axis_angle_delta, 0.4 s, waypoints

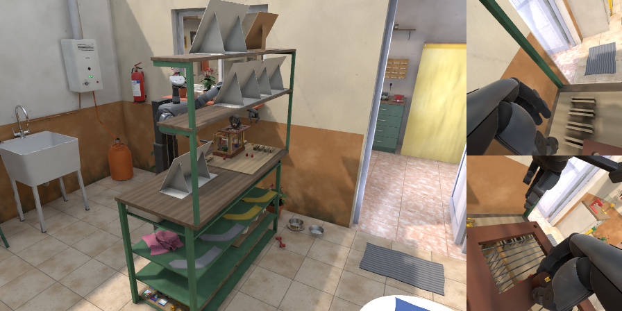R 546 145 1167, 1 0 -100, 84 54 1, 17, tips 17 31 123, 25 65 125, 6 64 123, -14 43 56. L 626 328 1175, 0 -1 -100, -71 -71 0, 29, tips 17 -24 123, 26 -70 124, 6 -69 125, -13 -40 66. Base. Camera 1816 -1952 1857, -49 80 -36, 85 52 0

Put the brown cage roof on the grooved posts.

right position: -6.3 2.4 -1.1; rotation: -0.22 0.93 0.30 0.4; gripper: 0.2; thumb: 0.3 2.2 -0.8; index: -0.1 -1.3 -0.4; middle: 0.0 -0.9 -0.4; ring: 0.0 -0.1 0.0
left position: 0.0 0.0 0.0; rotation: 0.44 -0.83 -0.35 0.3; gripper: 2.9; thumb: 0.0 0.0 0.0; index: 0.0 0.0 0.0; middle: 0.0 0.0 0.0; ring: 0.0 0.0 0.0
